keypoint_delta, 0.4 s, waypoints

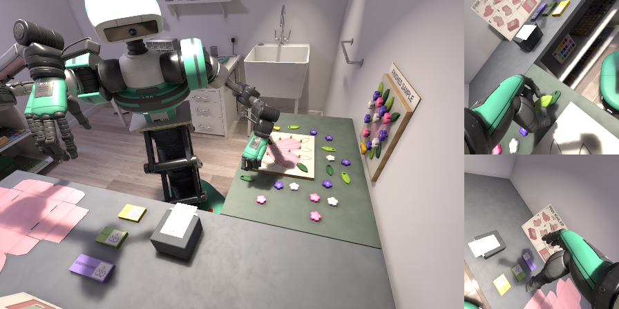R -380 277 408, 0 100 0, 19 0 -98, 96, tips 15 -12 123, 21 106 124, 4 106 125, -13 107 122, -28 104 102. L 38 603 624, 4 100 7, 61 -8 79, 12, tips 17 -28 107, 18 -65 108, 6 -45 63, -10 -43 56, -22 -41 51. Base. Camera 667, -4 65 76, 100 7 0

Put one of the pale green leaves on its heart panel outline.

R500500500 L530501545476501499508500510t500495497i501506497m500500500r500500500l500500501 B500500500
